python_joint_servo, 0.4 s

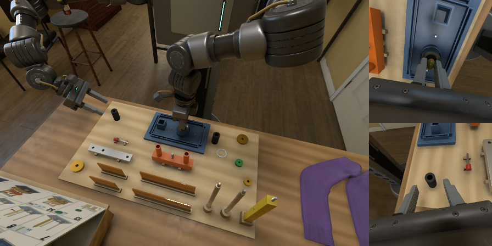R joints 88 65 -108 103 -50 39 -151, 429 -303 885, -19 72 -67, 97 26 1, 53. L joints 104 0 -113 111 -64 4 109, 417 24 881, 1 0 -100, -100 0 -1, 17. Torso joints 703. Base. Camera 829 128 1442, -59 -14 -80, -26 96 2
right.servo_j([1.542, 1.126, -1.882, 1.791, -0.866, 0.675, -2.631])
right.gripper.move(0.053)
left.servo_j([1.812, 0.008, -1.977, 1.946, -1.116, 0.078, 1.902])
left.gripper.move(0.017)
torso.move(0.703)
base.move(0.000, 0.000, 0.000)

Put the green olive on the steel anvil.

left.servo_j([1.795, 0.003, -1.986, 1.937, -1.112, 0.061, 1.897])
left.gripper.move(0.016)
